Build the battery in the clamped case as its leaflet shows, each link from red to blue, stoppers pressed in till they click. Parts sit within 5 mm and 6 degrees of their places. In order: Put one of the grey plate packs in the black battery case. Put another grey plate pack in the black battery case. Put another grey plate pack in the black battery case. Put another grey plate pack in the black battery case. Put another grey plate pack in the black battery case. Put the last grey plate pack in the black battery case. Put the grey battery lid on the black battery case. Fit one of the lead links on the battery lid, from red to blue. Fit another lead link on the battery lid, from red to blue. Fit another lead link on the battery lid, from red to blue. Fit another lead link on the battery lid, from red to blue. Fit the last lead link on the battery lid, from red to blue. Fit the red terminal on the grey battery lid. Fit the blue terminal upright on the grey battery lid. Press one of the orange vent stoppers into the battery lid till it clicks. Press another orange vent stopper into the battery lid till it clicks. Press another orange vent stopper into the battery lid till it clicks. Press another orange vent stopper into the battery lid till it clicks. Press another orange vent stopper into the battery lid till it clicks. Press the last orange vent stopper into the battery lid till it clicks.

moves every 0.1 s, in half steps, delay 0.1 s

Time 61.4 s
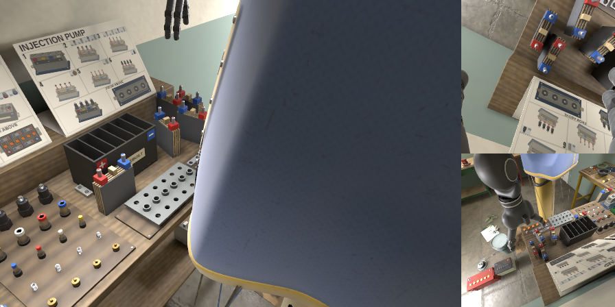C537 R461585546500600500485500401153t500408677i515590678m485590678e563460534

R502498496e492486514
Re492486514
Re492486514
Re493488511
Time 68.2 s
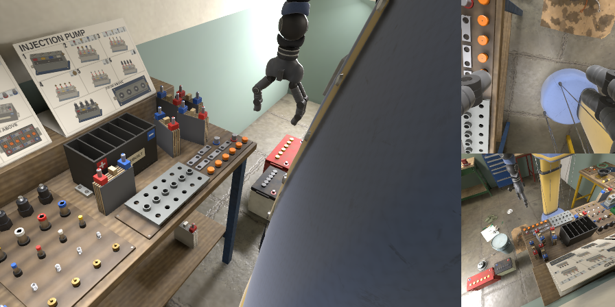C537 R546622472500600500590500456106t500435677i515564678m485564678e633472479

Re518524498
Re515524498
Re515522498
Re515522498
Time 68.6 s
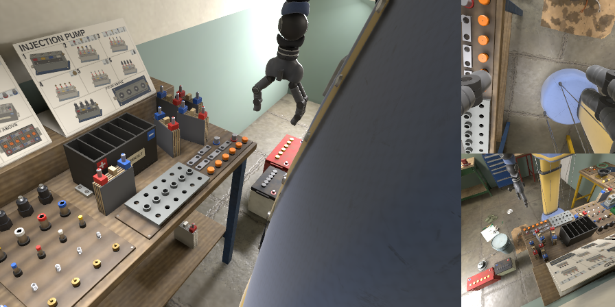C537 R546622473500600500590500456107t500435677i515564678m485564678e636477479

Re513522498
R498498496e515520498
Re513520498
Re510518498
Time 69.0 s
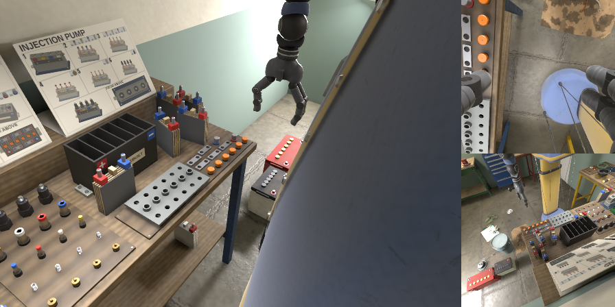C537 R546622472500600500590500456107t500435677i515564678m485564678e639482479

Re510516498
Re514520497
hold
Re511516497
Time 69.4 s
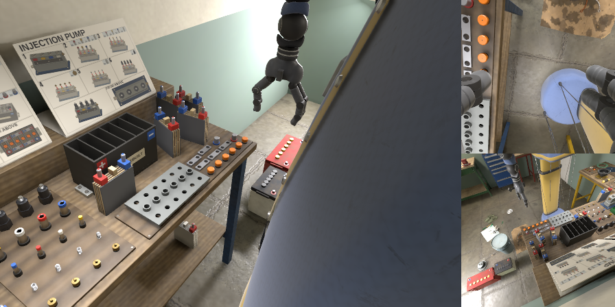C537 R546622472500600500590500456107t500435677i515564678m485564678e641486478

Re511518497
Re511518497
Re511514497
Re511514497
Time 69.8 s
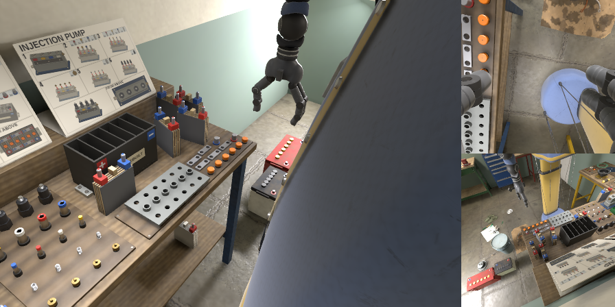C537 R546622472500600500590500456107t500435677i515564678m485564678e643490478

Re511516497
hold
Re508514497
Re508516497
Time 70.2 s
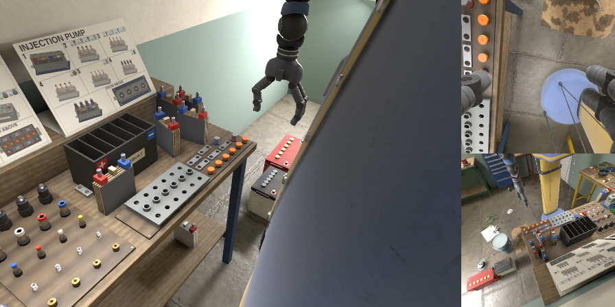C537 R546622472500600500590500456107t500435677i515564678m485564678e644493477

Re513520495
hold
Re508510497
hold
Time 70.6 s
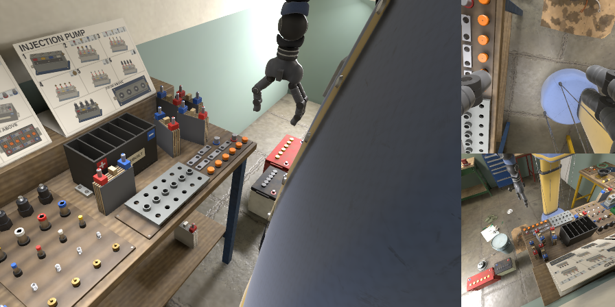C537 R546622473500600500590500456107t500435677i515564678m485564678e646497477

hold
hold
hold
R481500509
R457504529
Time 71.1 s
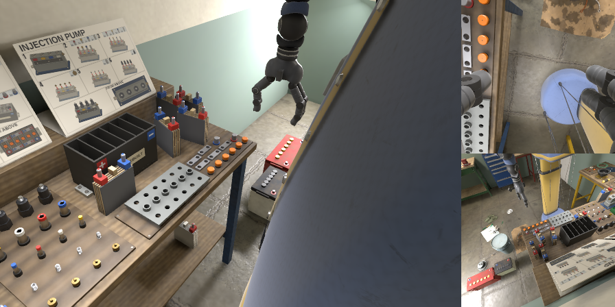C537 R546622472500600500590500456107t500435677i515564678m485564678e646498477

R429508551
R411512565
R400514568
R398512570
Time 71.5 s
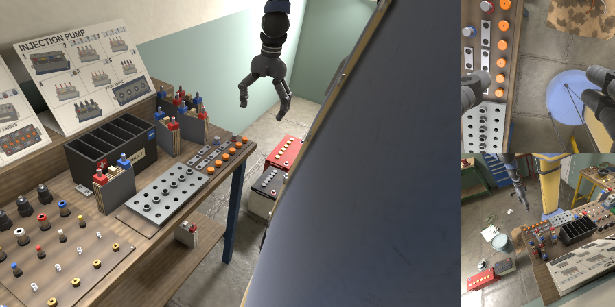C537 R533624482500600499590500456107t500435677i515564678m485564678e634504484

R400512571
R403512571
R401512569
R401510569e405534527
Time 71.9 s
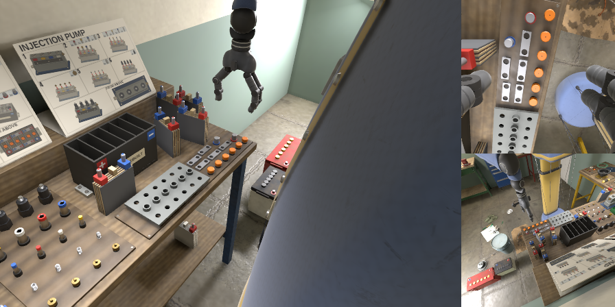C537 R512627498500600499590499456107t500435677i515564678m485564678e615515492

R400512571e403532523
R397510574504500501500
R398512572
R401512572
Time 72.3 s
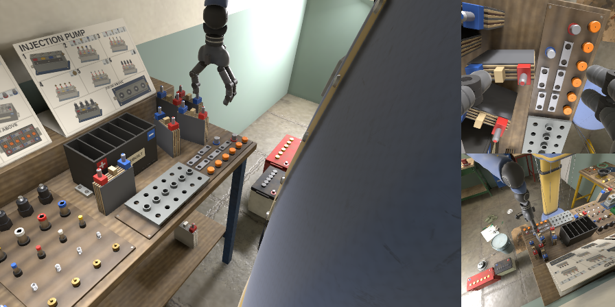C537 R491630513500600499590499456107t500435677i515564678m485564678e594522497

R403512571
R403512571
R403512571
R405510568e377516493
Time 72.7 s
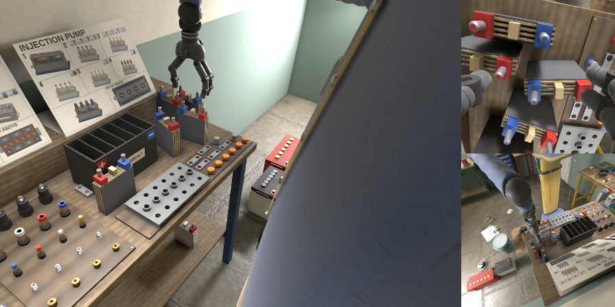C537 R470633528500600498590499456107t500435677i515564678m485564678e571529499

R424508553e396500492
R446502538e423488492
R477498519e457490496
hold
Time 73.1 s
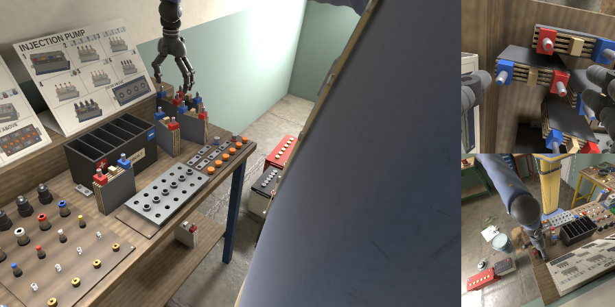C537 R453636540500600498590499456107t500435677i515564678m485564678e550529498

R504496498
hold
R498500496
R500504489501502501500
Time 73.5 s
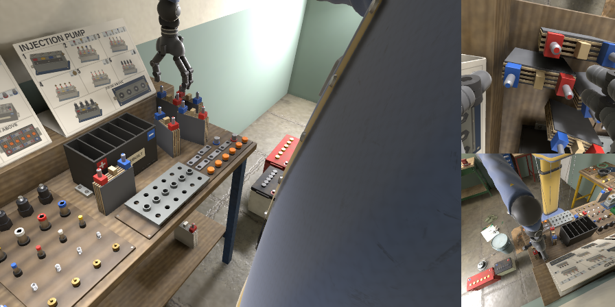C537 R453635541500600500590500456107t500435677i515564678m485564678e549528498

R499510480501504501500e494502500
R503518473500506500500e496500499
R500524467500508500500e490502499
R502534474e493518496
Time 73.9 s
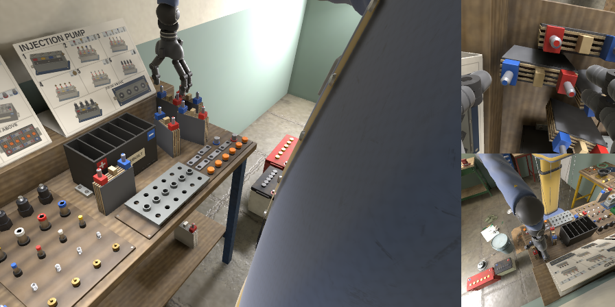C537 R452638539500600500589500455107t500435677i515564678m485564678e550528498

R501536484e488522495
R503530494500502500500
R501520496
Rt500503500
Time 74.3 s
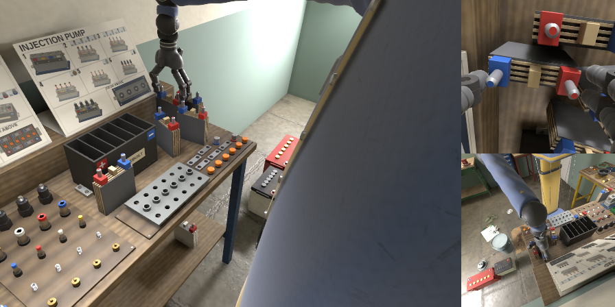C537 R452646536500600500587500451109t500432676i515564678m485564678e550530497

R504502496t500504500
hold
Rt500505501
Rt500506501
R505496494
R505496491500502500500t500507501
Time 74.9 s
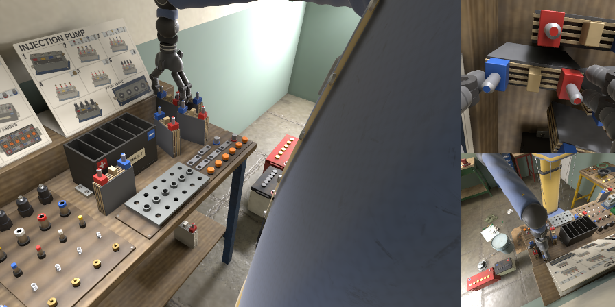C537 R452647535500600500587500451110t500432676i515564678m485564678e549531497

hold
Rt500507501
Rt500507500
hold
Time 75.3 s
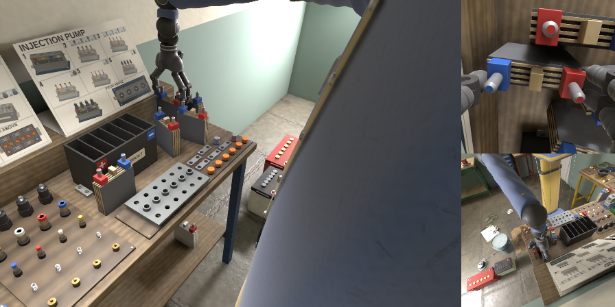C537 R452647535500600500587501450107t500434677i515564678m485563678e550531497

hold
R505494494m500501499
R507494493499498499500
R508496491t500504500m500502499
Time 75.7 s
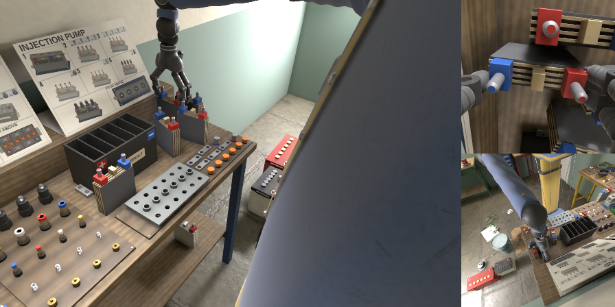C537 R452647535500600500587500450105t500436677i515564678m485562678e550531497

R507498493
Rm500504500
Rm500505500
Rt500504500m500506500
Rm500507500
hold
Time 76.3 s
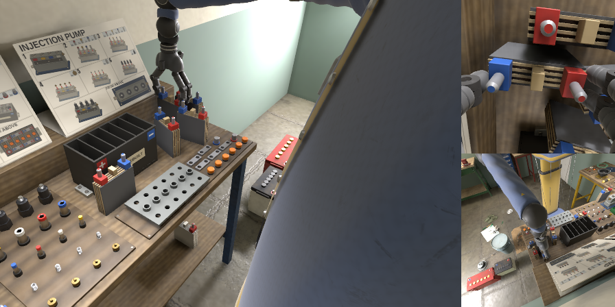C537 R453647534500600499587499451105t500435676i515564678m485561678e550531497

R505490494m500508500
R505480494m500507499
R505466494m500505499
R504458496e494480503
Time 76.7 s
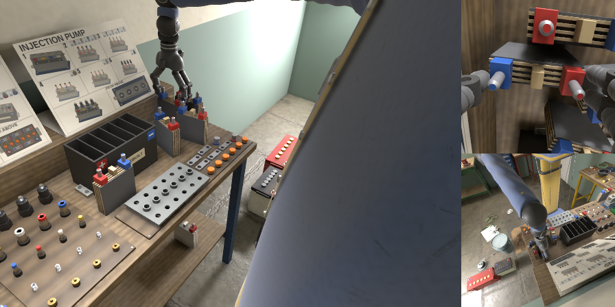C537 R453646534500600499587499451108t500435676i515564678m485567678e550530497

R503462497t500503501m500501500e489474503
R500472497t500499500m500498500e492480500
R501484499t500497500m500496500
Rt500497500
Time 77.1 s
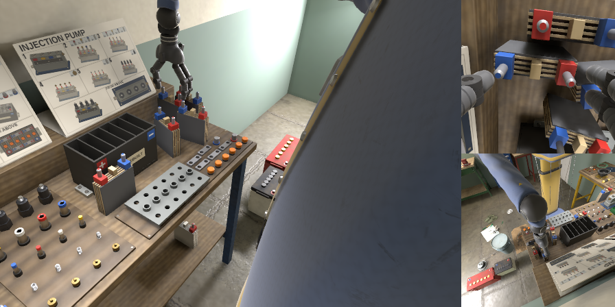C537 R453639534500600500587500451106t500438677i515564678m485567678e551525498

Rm500497501
R501496496
hold
R504494498501508499500
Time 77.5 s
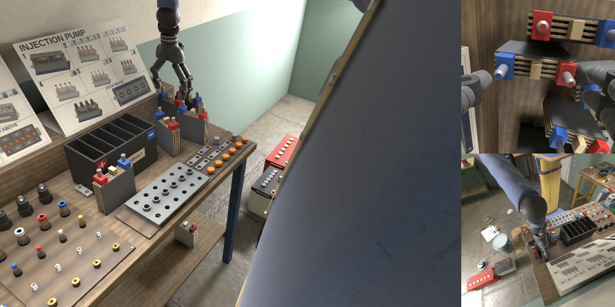C537 R453639534500600499587499451106t500435677i515564678m485564678e551525498

R507492504501516501500
R512488508501526501500
R516488512501532501500
R513488509500528500500
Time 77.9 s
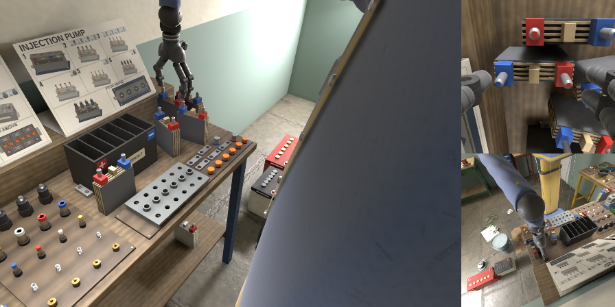C537 R455638536500600500580500439106t500435677i515564678m485564678e553525498

R510492504500520500500
R506494500500510500500
hold
hold
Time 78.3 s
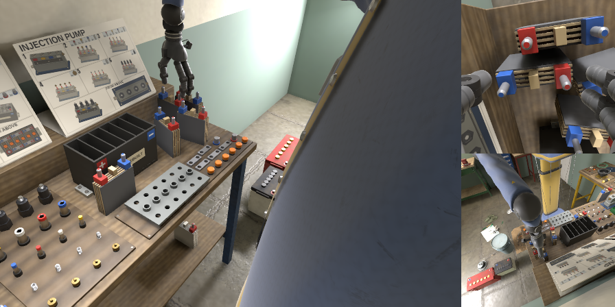C537 R456637537500600500571500430106t500435677i515564678m485564678e555525499

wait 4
R503494497
hold
hold
hold
R500502500501502499500
R499510501501504499500
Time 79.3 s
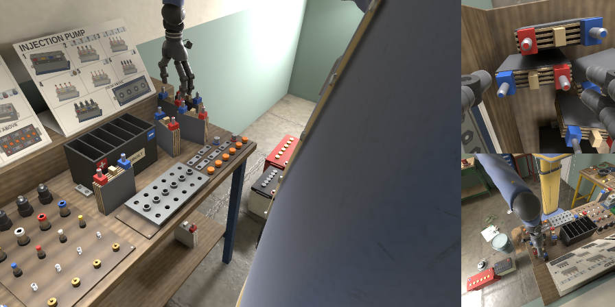C537 R457637537500600500572500430106t500435677i515564678m485564678e555525499

R499520501500504500500
R500526500
R501522499
R501514499
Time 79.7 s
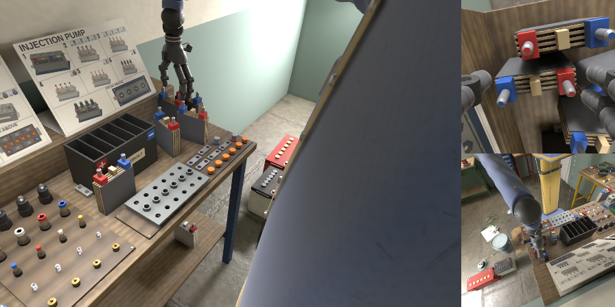C537 R456642538500600500570500429106t500435677i515564678m485564678e553527498

hold
hold
hold
R504496496501506501500
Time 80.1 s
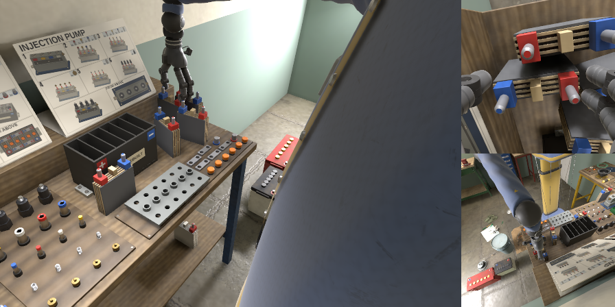C537 R456644539500600500570500429106t500435677i515564678m485564678e553528498

R504496496501510501500
hold
hold
hold
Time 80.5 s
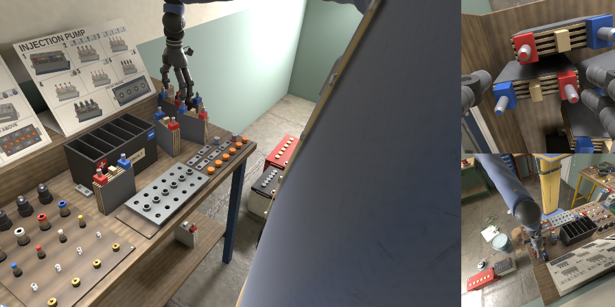C537 R457644538500600500567501426106t500435677i515564678m485564678e554528498

R498498496
R498500496499500499500
hold
R500498497
hold
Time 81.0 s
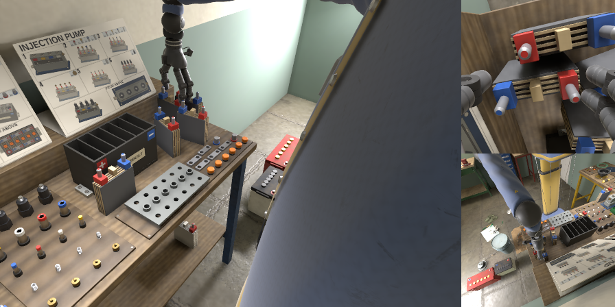C537 R456644538500600500567500426106t500435677i515564678m485564678e553528498

hold
Rt500503500i500497500m500497500
Rt500511500i500489500m500489500
Rt500511500i500489500
Rt500508500i500489500m500501500
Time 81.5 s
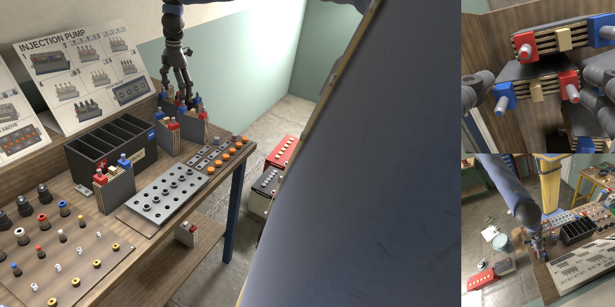C537 R456644538500600500567500426099t500439677i515560678m485560678e553528498

Rt500505500i500488500
Rt500504500i500488500
Rt500505500i500488500
Rt500511500i500488500
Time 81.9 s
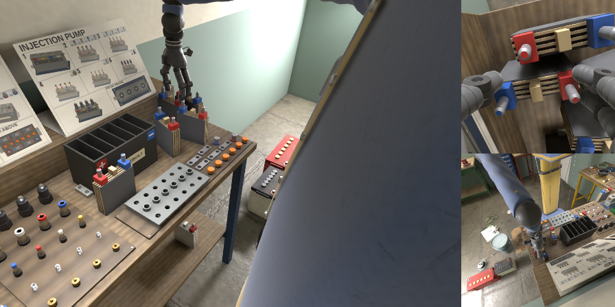C537 R457644538501600500567499426082t500449677i515546678m485561678e552528498

Rt500511500i500500499
Rt500511500
Rt500504499i500493499m500494500
R501498496501502501500t500513496i500483498m500485500
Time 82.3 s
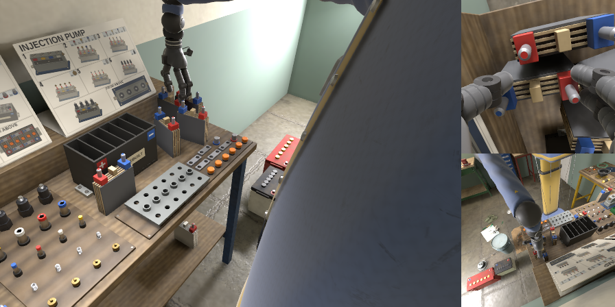C537 R457644538501600499567499426070t500461677i515546678m485561678e552528498

R501496496t500523492i500474495m500476498
Rt500524492i500472494m500476498
Rt500515495
Rt500482507i500506503m500496502
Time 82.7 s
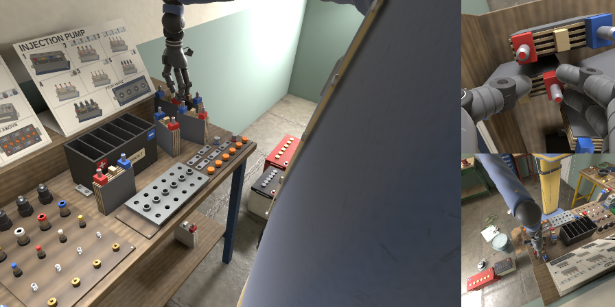C537 R457644538500600500566500425025t500484669i515526675m485538677e553528498

Rt500478508i500512504m500497501
Rm500497501
Ri500504501
Rm500496500
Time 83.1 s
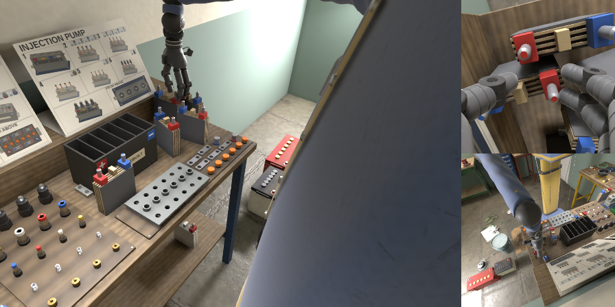C537 R457644538500600500566500425049t500465676i515536678m485536678e553528498

Ri500499500m500496500
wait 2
Rt500503499i500497499m500496499
Rt500513497i500489498m500489498
Rt500524493i500481495m500480495
Rt500530489i500476493m500473492
Rt500491503i500506502m500498500
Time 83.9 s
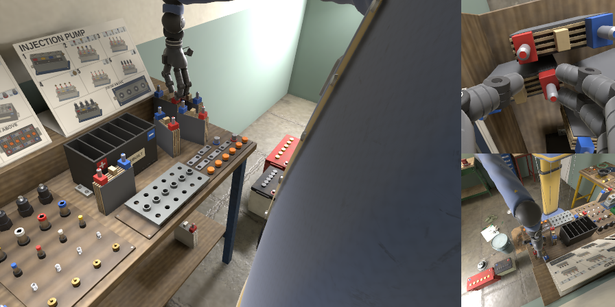C537 R457644538500600500567499425030t500477673i515525676m485533678e553528498

Ri500511503m500501501
Ri500514504
Ri500505501
hold
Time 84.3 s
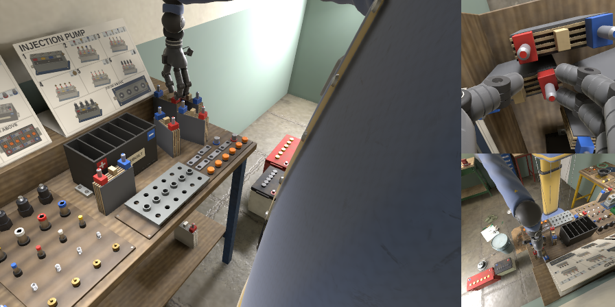C537 R457644538500600499567499425039t500470676i515530678m485532678e552528498

hold
R501496496500500500500i500499500m500497501
hold
Rm500497500
hold
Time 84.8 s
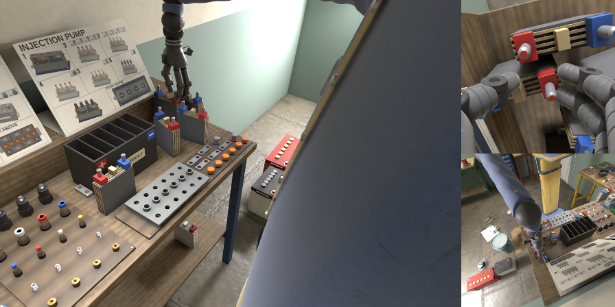C537 R457644538500600499567499426041t500468676i515531678m485532679e552528498

R501496496500500500500
hold
Rm500497499
R501496499
hold
Rt500492500i500508500m500506499
Rt500483500i500517500m500517499
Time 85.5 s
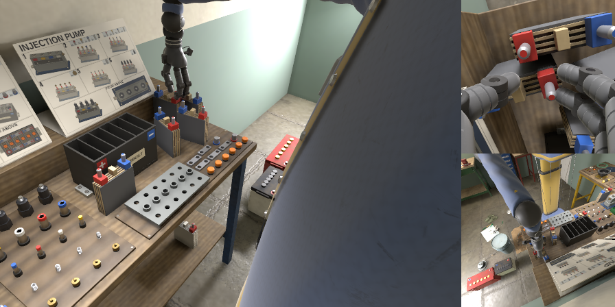C537 R457644538501600499567499426041t500468676i515531678m485531678e552528498

Rt500477500i500524500m500527499
Rt500474500i500526500m500528500
Rt500477500i500523499m500523500
Rm500513500
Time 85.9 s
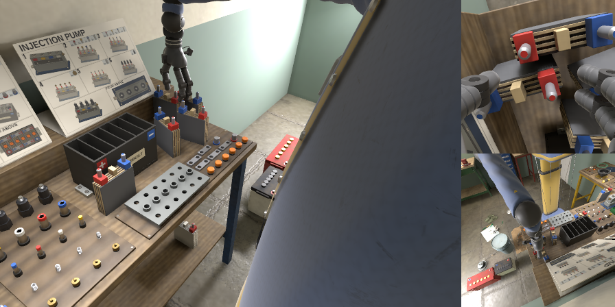C537 R457644538501600499567499426096t500440677i515558679m485560678e552528498

hold
hold
Ri500501500
hold
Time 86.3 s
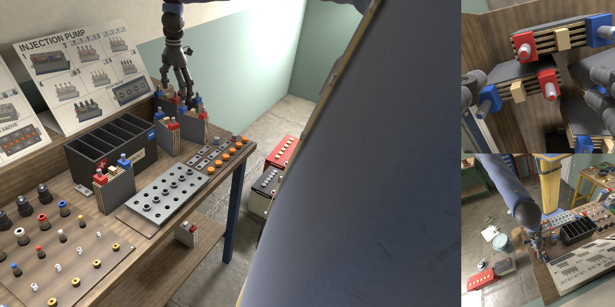C537 R457644538501600499567499426116t500430677i515568678m485568678e552528498

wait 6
R500496497503500500500
hold
R501496496501500501500
R501496496
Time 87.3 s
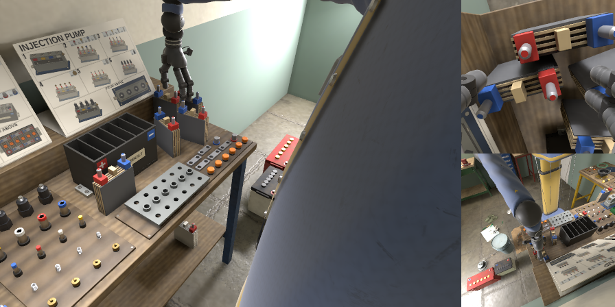C537 R456644538501600500567499425116t500430677i515568678m485568678e552528498

hold
R500494497
R500486497
R500474497t500505500i500495500m500496500
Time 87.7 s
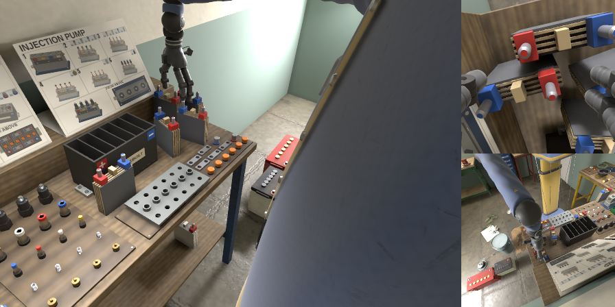C537 R456644538500600500567500425116t500430677i515568678m485568678e553528498

R499458499500496500500t500509501i500493501m500494501e490478502
R496450499500490500500t500503500i500496500m500497500e487464502
R486458501500476500500t500508501i500492501m500493501e473456500
R479474502500462500500t500518499i500484500m500484500e455456499
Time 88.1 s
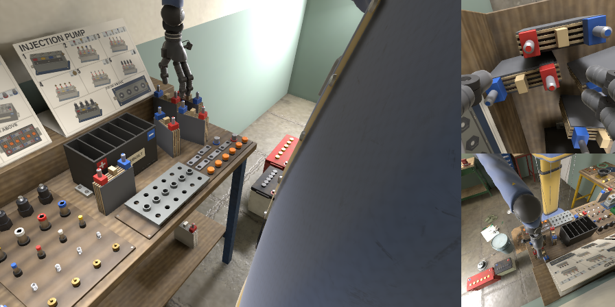C537 R456637539500600500569500428105t500436677i515563678m485564678e553523499

R473486505500452500500t500499500i500499500m500498500e449468497
R472492507500450500500t500492499i500507499m500506499e453482492
R479494505500460500500
R487494502501472501500i500505500
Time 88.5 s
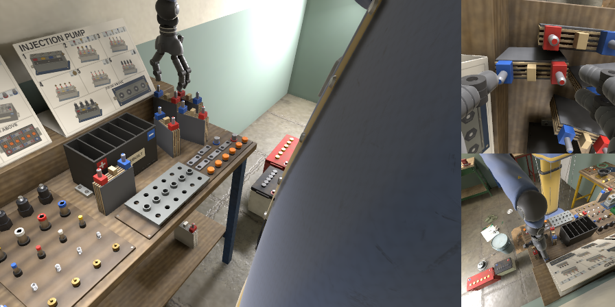C537 R451634540500600500588500453097t500439677i515558678m485559679e546515498

R496494499501486501500i500502500
hold
hold
R501498496501500499500
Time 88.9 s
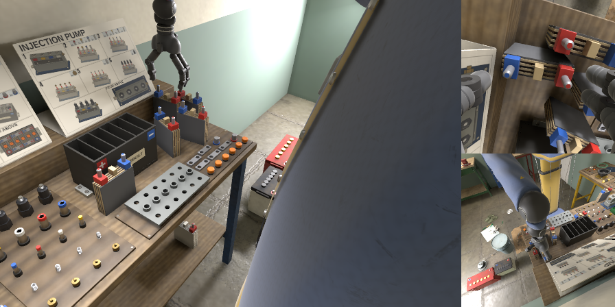C537 R449634541500600500594500465106t500435676i515563678m485564678e544514498

hold
R500498497
R500504497
R501514496
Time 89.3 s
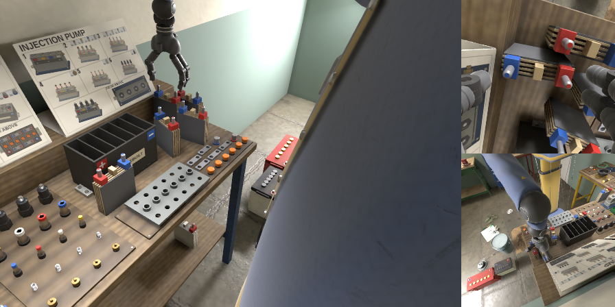C537 R449634541500600501594500465106t500435676i515564678m485564678e544514498

R501526496
R501534496
R501530496
R503520497
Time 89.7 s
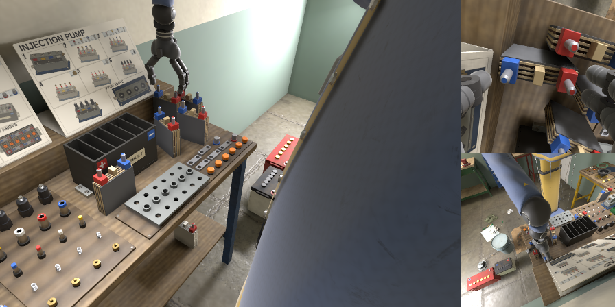C537 R449639540501600500594500465106t500435676i515564678m485564678e542517497

R503506497
hold
hold
Rt500505500i500496500m500495500
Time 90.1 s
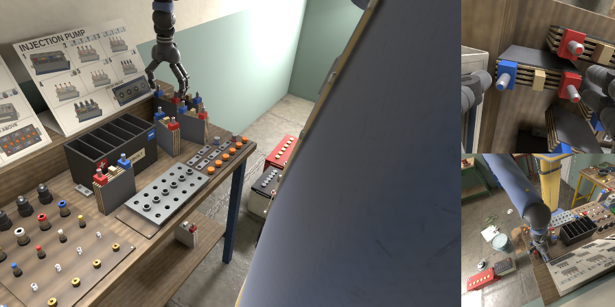C537 R449643540500600501594500465106t500435676i515564678m485564678e542519497

Rt500513500i500488500m500487500
Ri500488500
Ri500488500m500488500
Rt500493500i500488500m500500501
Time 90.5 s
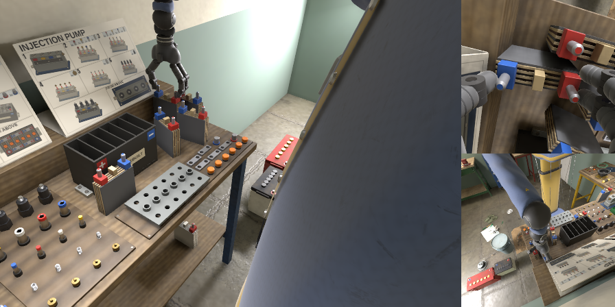C537 R449643540500600501594500465090t500443677i515554678m485557678e542519497

Ri500488500
Ri500488500
Rt500508500i500498500m500495500
Rt500523499i500491498m500484499
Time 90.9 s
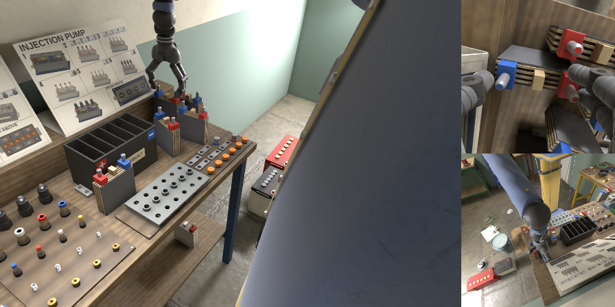C537 R449642540500600501594500465090t500437677i515541678m485558679e542519497

Rt500535495i500483495m500475497
Rt500534494i500481495m500472496
Rt500536493i500482496m500465495
Rt500534493i500488498m500460495
